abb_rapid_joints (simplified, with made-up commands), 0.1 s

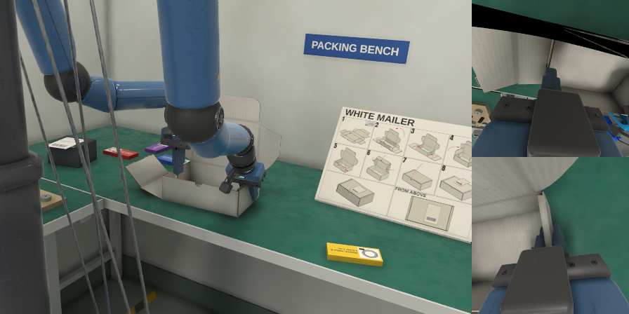R joints -17 4 71 -6 -43 10, 541 -91 33, 53 8 -85, 17 -98 1, 13. L joints -13 10 78 0 -87 23, 481 127 72, 0 0 -100, 18 -98 0, 0. Torso joints 835. Base. Camera -427 -645 502, 80 51 -31, 55 -83 6
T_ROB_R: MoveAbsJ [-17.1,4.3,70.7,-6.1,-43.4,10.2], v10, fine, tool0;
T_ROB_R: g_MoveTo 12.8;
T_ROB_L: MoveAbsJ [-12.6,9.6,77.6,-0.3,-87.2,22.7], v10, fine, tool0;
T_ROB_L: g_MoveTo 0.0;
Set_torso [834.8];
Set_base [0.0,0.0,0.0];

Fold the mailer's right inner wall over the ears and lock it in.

T_ROB_R: MoveAbsJ [-16.4,4.2,71.4,-4.6,-43.5,8.5], v60, fine, tool0;
T_ROB_R: g_MoveTo 0.2;
T_ROB_L: MoveAbsJ [-12.4,9.9,75.4,0.0,-85.6,22.6], v100, fine, tool0;
T_ROB_L: g_MoveTo 0.9;
Set_base [0.0,0.1,0.0];
